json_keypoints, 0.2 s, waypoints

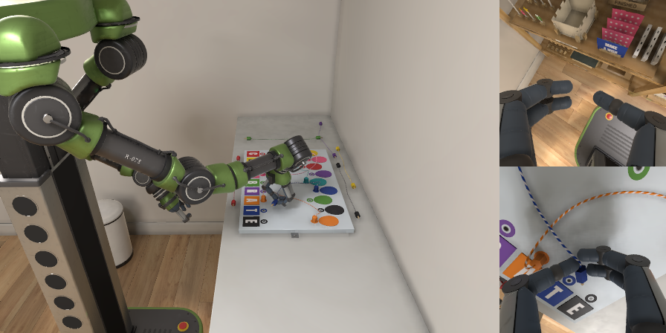R 558 159 897, 4 4 -100, 81 -59 1, 2, tips 0 -13 129, 12 2 129, -12 11 130. L 214 254 783, 46 43 -78, 40 -88 -24, 25, tips 0 22 129, 12 -20 130, -12 -21 130. Base. Camera 504 -871 1629, -4 87 -50, 100 3 -3
{"right": {"points": [553.3, 154.8, 1017.3, 549.0, 165.8, 897.3, 566.9, 152.8, 897.5], "thumb": [0.0, -12.6, 128.6], "index": [11.5, 2.3, 129.5], "middle": [-11.5, 11.0, 129.7]}, "left": {"points": [159.2, 203.4, 876.4, 223.0, 234.6, 777.0, 204.7, 274.3, 788.1], "thumb": [0.0, 21.6, 129.4], "index": [11.5, -20.5, 130.5], "middle": [-11.5, -20.7, 130.3]}, "base": [0.0, 0.0, 0.000]}

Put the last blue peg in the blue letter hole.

{"right": {"points": [543.4, 138.2, 1035.0, 553.4, 168.4, 918.8, 570.7, 156.0, 919.0], "thumb": [0.0, -12.1, 128.5], "index": [11.5, 1.2, 129.5], "middle": [-11.5, 9.7, 129.0]}, "left": {"points": [159.3, 203.2, 876.2, 223.1, 234.4, 776.9, 204.9, 274.3, 788.0], "thumb": [0.0, 21.5, 129.6], "middle": [-11.5, -20.8, 130.3]}, "base": [0.0, -0.1, 0.000]}
